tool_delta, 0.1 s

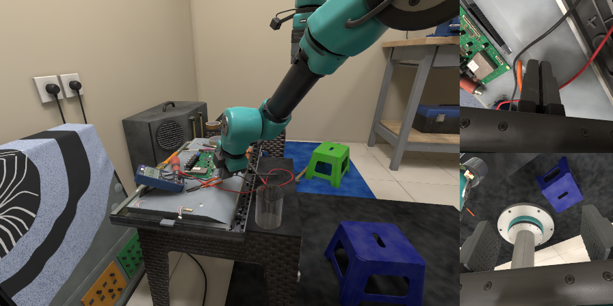R 205 15 669, 0 100 0, 55 0 84, 94. L -18 325 589, -21 90 38, 43 43 -79, 1. Camera 413, -1 40 92, 100 2 0

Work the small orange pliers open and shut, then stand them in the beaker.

R500500500 L487492509507496493504
